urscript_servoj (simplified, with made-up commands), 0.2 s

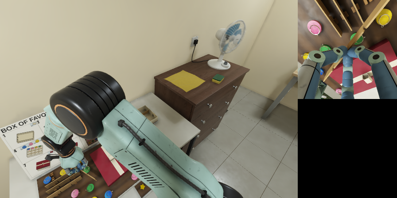R joints -28 42 97 -1 37 90, 464 255 96, 0 2 -100, 48 -88 -2, 0, tips 0 -8 146, 5 5 146, -6 5 146. Torso joints 318. Base. Camera 36 159 779, 61 -46 -65, -60 -80 0
servoj([-0.4853, 0.7353, 1.6885, -0.0253, 0.6459, 1.5715])
rq_move(255)
set_thumb([0.000, -0.008, 0.146])
set_index([0.005, 0.005, 0.146])
set_middle([-0.006, 0.005, 0.146])
set_torso([0.318])
set_base([0.000, 0.000, 0.0000])

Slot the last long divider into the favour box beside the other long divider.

servoj([-0.3537, 0.7108, 1.7340, -0.0090, 0.6268, 1.2529])
rq_move(244)
set_thumb([0.000, 0.008, 0.138])
set_index([-0.012, -0.007, 0.133])
set_middle([0.011, -0.006, 0.134])
set_base([0.000, 0.000, 0.0001])
